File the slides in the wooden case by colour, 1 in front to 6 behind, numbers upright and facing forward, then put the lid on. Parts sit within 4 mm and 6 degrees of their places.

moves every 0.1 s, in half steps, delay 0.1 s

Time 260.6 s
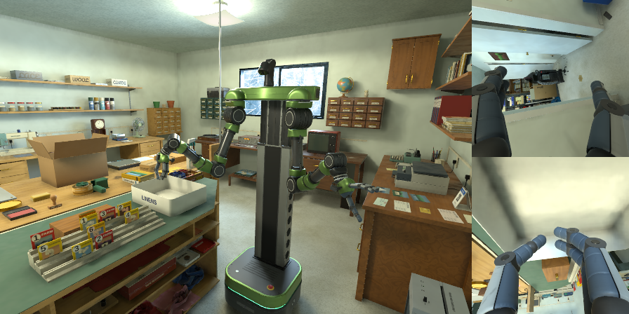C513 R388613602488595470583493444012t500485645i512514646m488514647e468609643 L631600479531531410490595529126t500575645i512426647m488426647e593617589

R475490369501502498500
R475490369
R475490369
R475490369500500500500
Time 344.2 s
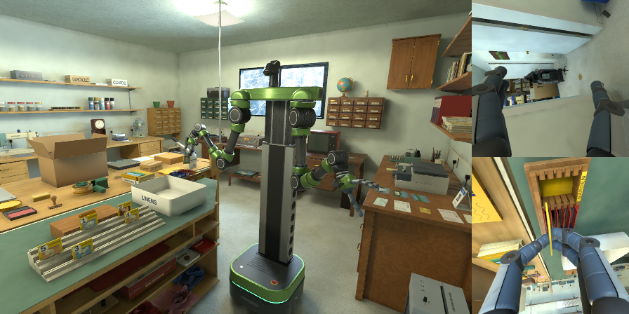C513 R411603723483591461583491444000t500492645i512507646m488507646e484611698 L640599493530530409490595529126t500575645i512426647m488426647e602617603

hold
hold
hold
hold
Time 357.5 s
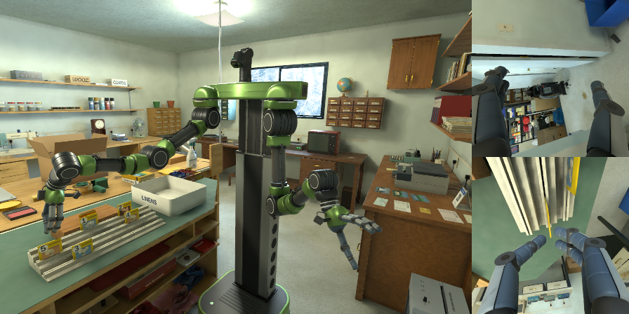C513 R339614449492596473582491444013t500485646i512514647m488514647e410562523 L591600405530531410490595529126t500575645i512426647m488426647e553617517

R501556498t500504500i500496500m500496500
R499542502t500505500i500495500m500495500
R501530504t500505500
R501516504t500505500i500495500m500495500
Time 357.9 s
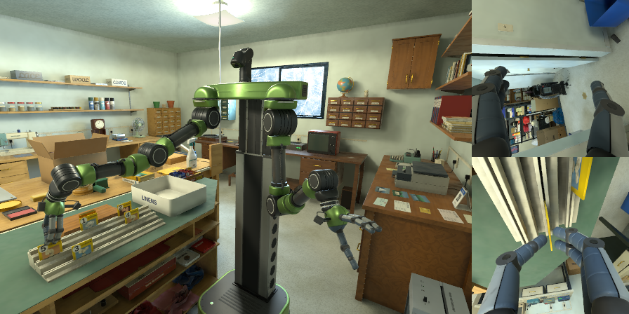C513 R338623448492596473582491444006t500488646i512511647m488511647e410559522 L591600405530531410490595529126t500575645i512426647m488426647e553617517

R503506505t500505500i500495500m500495500
Rt500505500i500495500m500495500
Rt500502499i500498499m500498499
Rt500505497i500496498m500496498
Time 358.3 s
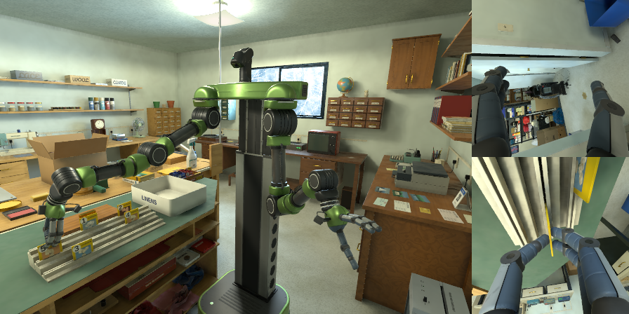C513 R338624448491596473582491444000t500491646i512508647m488508647e409559522 L591600405530531410490595529126t500575645i512426647m488426647e553617517

Rt500509495i500494496m500493496
Rt500510495i500493496
Ri500492497m500492497
hold
hold
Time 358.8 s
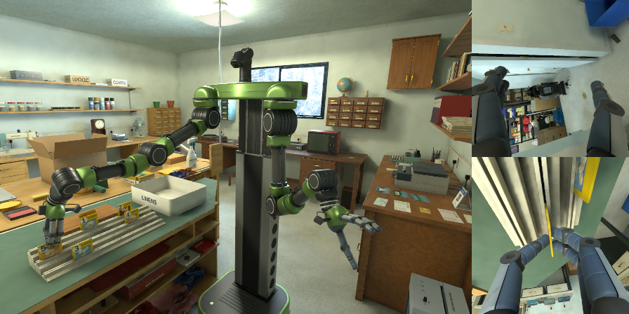C513 R338625448492596473582491444000t500492645i512507647m488508647e410559522 L591600405530531410490595529126t500575645i512426647m488426647e553617517

hold
hold
R503496505
hold
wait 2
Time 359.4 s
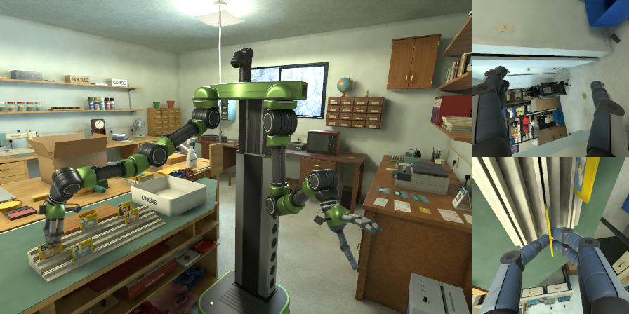C513 R338625448492596473582491444000t500492645i512507647m488508647e410560523 L591600405530531410490595529126t500575645i512426647m488426647e553617517

R503494503
R503492503
R503486503
R503484505
R501480504
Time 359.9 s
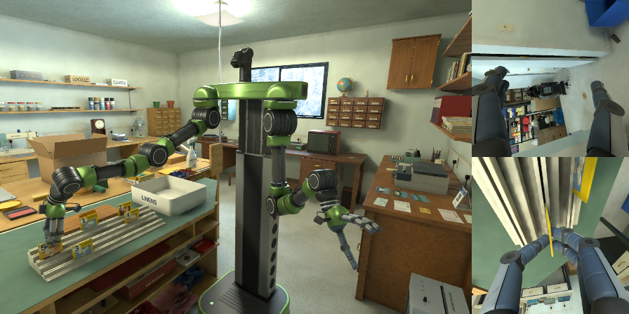C513 R339623448492596473582491444000t500492645i512507647m488508647e410561523 L591600405530531410490595529126t500575645i512426647m488426647e553617517

R501476504
R501472504
R501470504
R501478503
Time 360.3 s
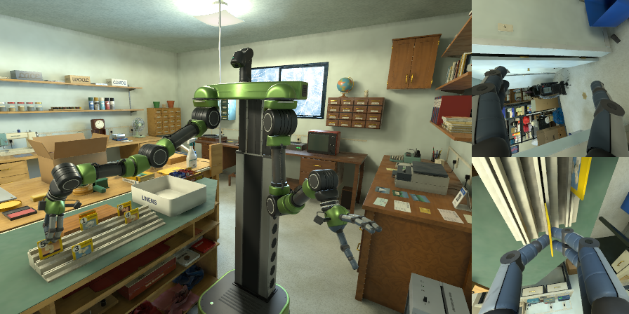C513 R339620449491596473582491444000t500492645i512507647m488508647e410562523 L591600405530531410490595529126t500575645i512426647m488426647e553617517

hold
hold
hold
R501486504
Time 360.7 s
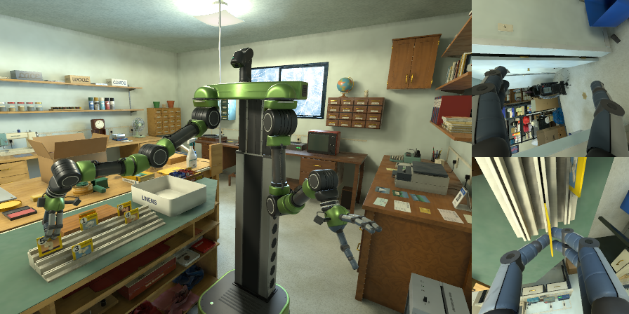C513 R339618448492596473582491444000t500492645i512507647m488508647e410561523 L591600405530531410490595529126t500575645i512426647m488426647e553617517

R501474504
R501464504
R503458503
R501448503
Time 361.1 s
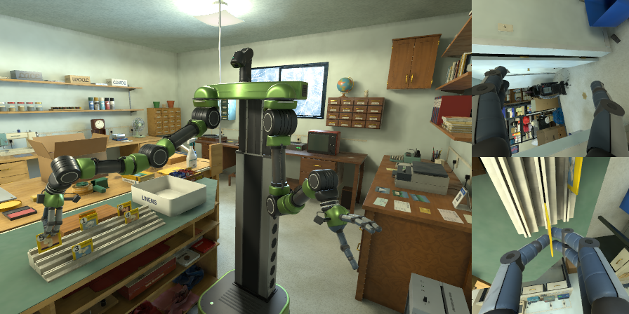C513 R338613449491596473582491444000t500492645i512507647m488508647e410561523 L591600405530531410490595529126t500575645i512426647m488426647e553617517

R501438503
R501440503
R501450503
R501470503
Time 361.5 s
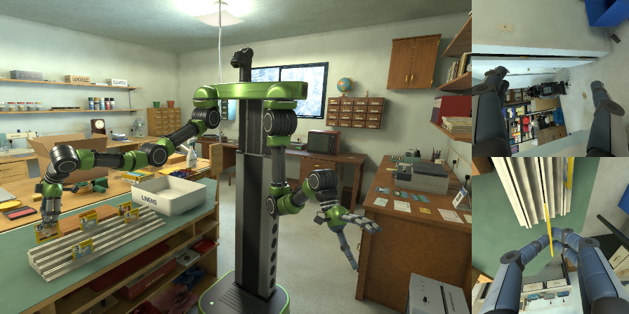C513 R338603448491596473582491444000t500492645i512507647m488508647e410560522 L591600405530531410490595529126t500575645i512426647m488426647e553617517

hold
hold
hold
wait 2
B498500500
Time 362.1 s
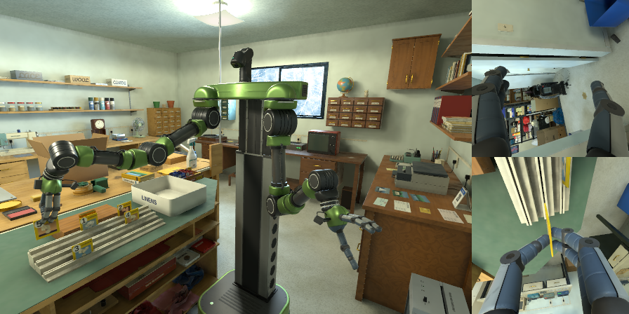C513 R338602448492596473582491444000t500492645i512507647m488508647e409559522 L591600405530531410490595529126t500575645i512426647m488426647e553617517

B491499500
B481498500
L504496508 B470497500
B461497500
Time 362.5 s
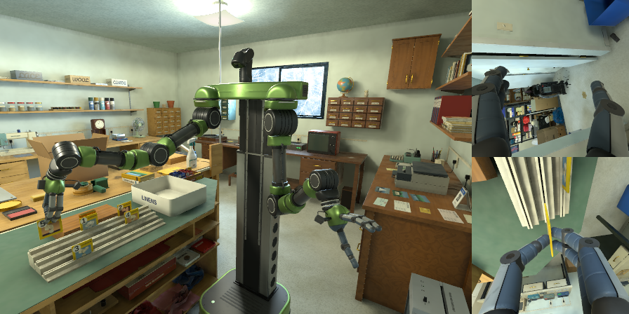C513 R342602453492596473582491444000t500492645i512507647m488508647e413560528 L594600410530531410490595530126t500575645i512426647m488426647e557617523

B453496500
R504496508 B446496500
Rt500508497i500492496m500492496 B439495500
B435495500
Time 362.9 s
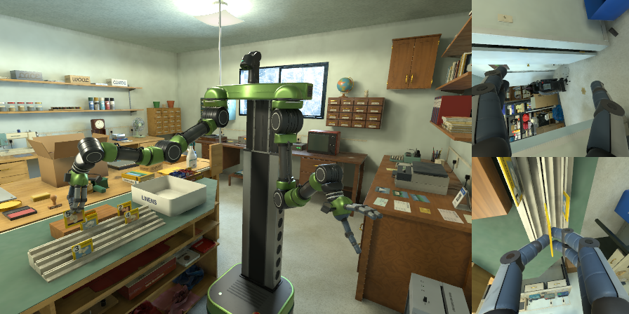C513 R354602473492596473582491444000t500492645i512507647m488508647e425560547 L606600430530531410490595529126t500575645i512426647m488426647e569617542

B432494500
B430494500
B429494500
B430494501
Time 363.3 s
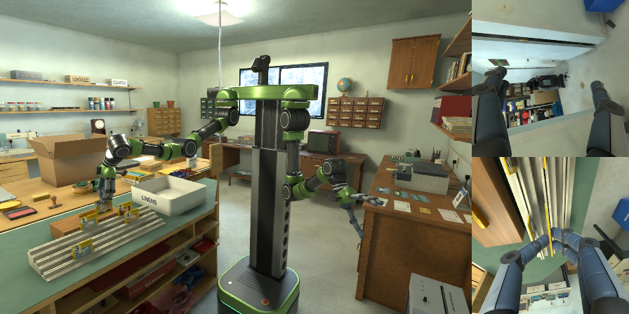C513 R369601498492596473582491444000t500492645i512507646m488507646e440559572 L622600455530531410490595529126t500575645i512426647m488426647e584617566

B433494501
B437494500
B443495500
B450496500
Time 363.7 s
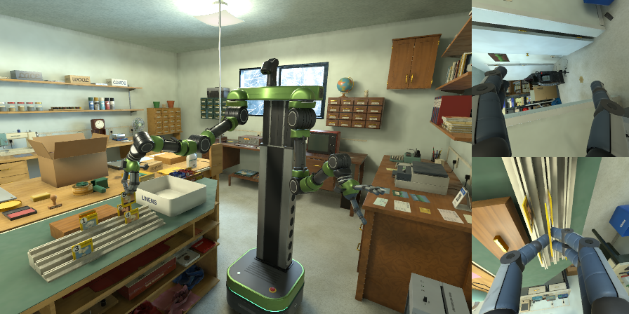C513 R384601521491596473582491444000t500492645i512507646m488507646e454559594 L636600478530531410490595529126t500575645i512426647m488426647e599617589

B458497500
B467497500
B476498500
B486499500
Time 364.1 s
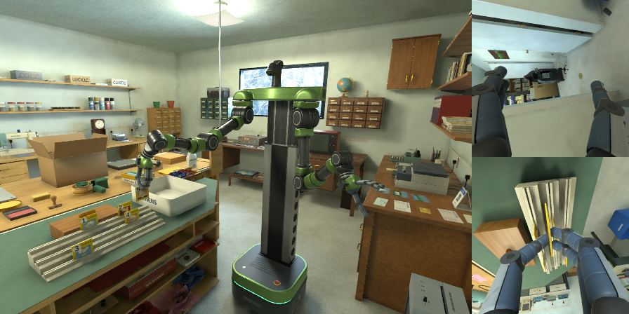C513 R392601534491596473582491444000t500492645i512507646m488507646e462559607 L644600491530531410490595529126t500575645i512426647m488426647e606617602

hold
hold
hold
hold
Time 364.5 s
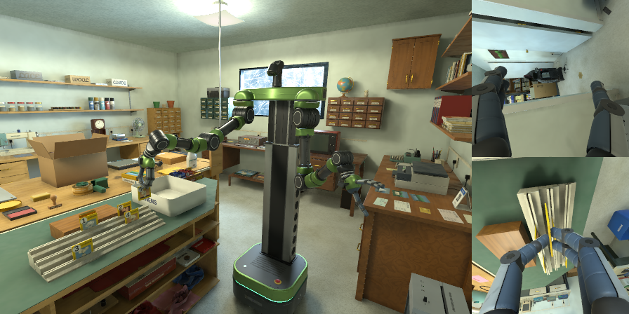C513 R392602534492596473582491444000t500492645i512507646m488507646e463559608 L644600491530531410490595530126t500575645i512426647m488426647e607617603

hold
hold
hold
hold
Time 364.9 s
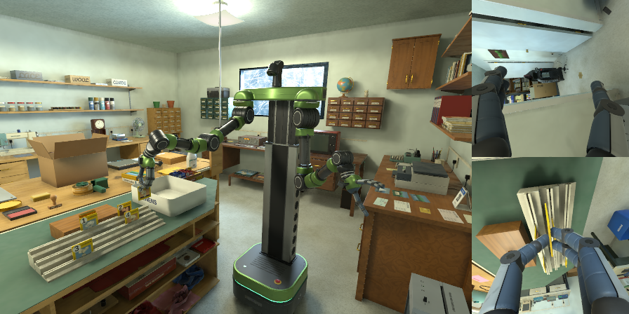C513 R392601534492596473582491444000t500492645i512507646m488507646e463559608 L645600492530531410490595529126t500575645i512426647m488426647e607617603

hold
hold
hold
hold
R504496518
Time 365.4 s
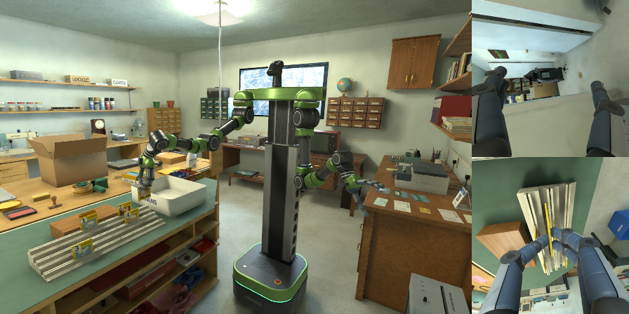C513 R392601534492596473582491444000t500492645i512507646m488507646e463559608 L644600491530531410490595529126t500575645i512426647m488426647e607617603

R505496535
R510498571
R513498599497500501500
R518500622
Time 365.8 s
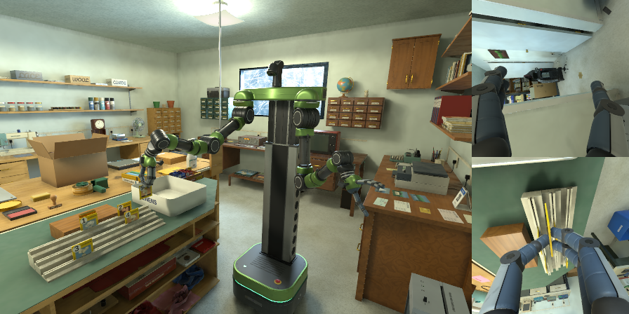C513 R393601541491596473582491444000t500492645i512507646m488507646e465571614 L645600491530531410490595529126t500575645i512426647m488426647e607617603

R520500629497500501500
R520500634497500501500
R520502634497500501500
R520502634497500501500
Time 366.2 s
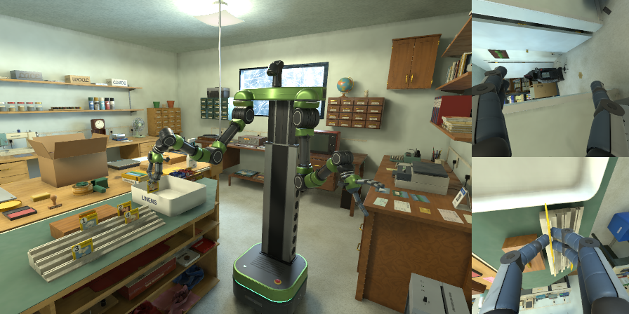C513 R396601563490595470582491444000t500492645i512507646m488507646e469588628 L644600491530531410490595529126t500575645i512426647m488426647e607617603

R518502633
R518500633498500499500
R518500633497500501500
R521502632
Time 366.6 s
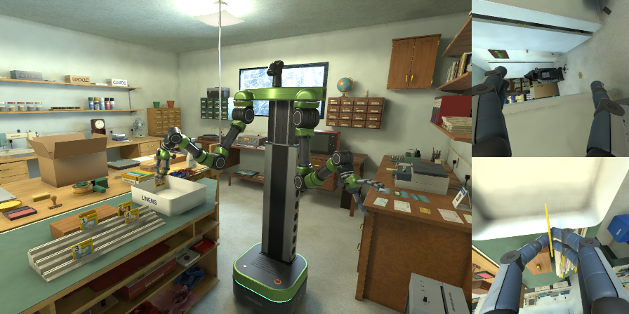C513 R399601586490594469582491444000t500492645i512507646m488507646e473599641 L644600491530531410490595529126t500575645i512426647m488426647e607617603

R521502632
R519502631498500499500
R519502631497500501500
R519502631
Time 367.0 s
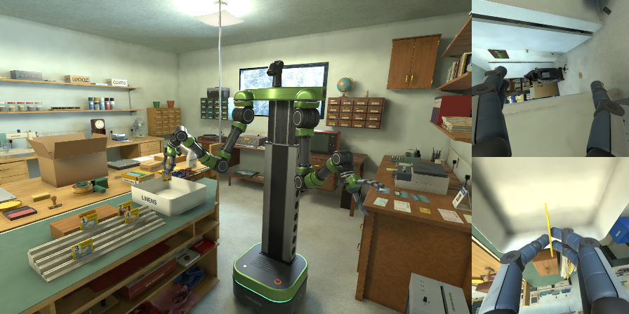C513 R402602609489594467582490444000t500492645i512507646m488507646e478606654 L644600491530531410490595529126t500575645i512426647m488426647e607617603

R521500632
R521500632497500501500
R521502632
R519502631
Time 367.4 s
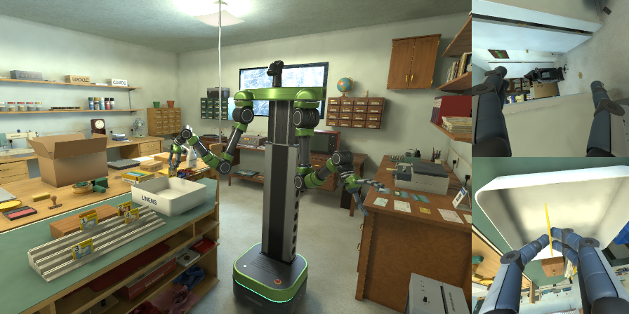C513 R405602631488593466583490444000t500492645i512507646m488507646e483611665 L644600491530531410490595529126t500575645i512426647m488426647e607617603

R519502631499500502500
R519500631497500501500
R521500632
R522500630497500501500
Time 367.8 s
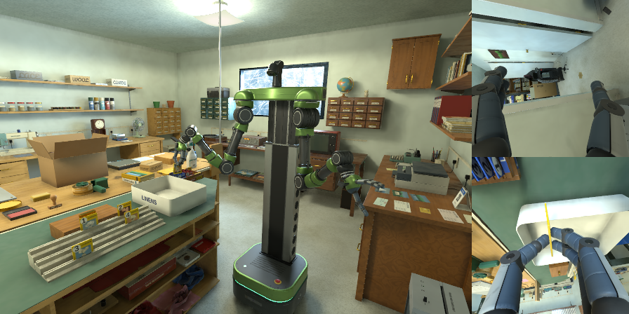C513 R408603654487592464583490445000t500492645i512507646m488507646e488613674 L644600491530531410490595529126t500575645i512426647m488426647e607617603

R520502629
R520502629497500501500
R519502631
R521500632497500501500
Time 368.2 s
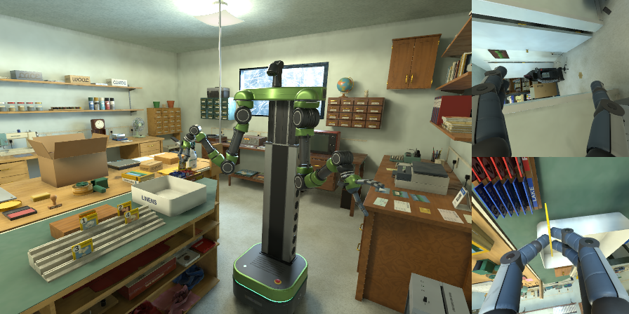C513 R411603676487592463583489445000t500492645i512507646m488507646e491614682 L644600491530531410490595529126t500575645i512426647m488426647e607617603

R521502632
R521500632499500502500
R519502631499500502500
R521502632497500503500
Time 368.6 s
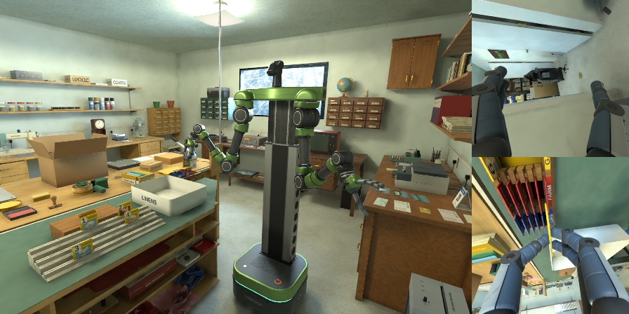C513 R414603699486591461583489445000t500492645i512507646m488507646e491613689 L644600491530531410490595529126t500575645i512426647m488426647e607617603

R520510627
R517534607
R512562578
R507568542
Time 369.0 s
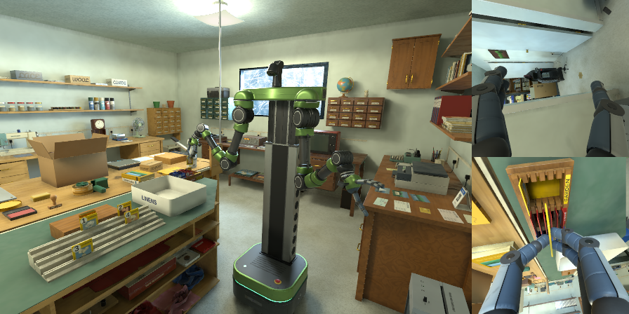C513 R417607720485590460583489446000t500492645i512507646m488507646e492612695 L644600492530531410490595529126t500575645i512426647m488426647e607617603

R503556516
R499534502
R499518497
R499508497
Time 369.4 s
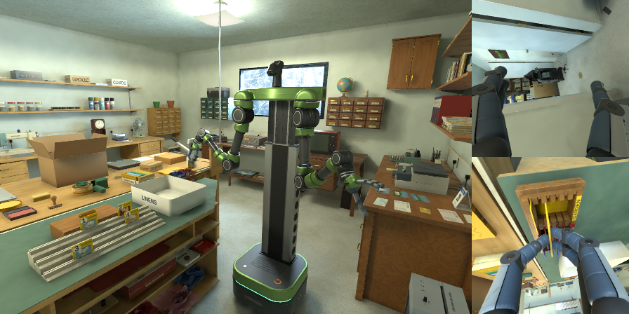C513 R417616723485590460583489445000t500492645i512507646m488507646e496614693 L644600491530531410490595529126t500575645i512426647m488426647e607617603

hold
Rt500509496i500493497m500493497
hold
hold
hold
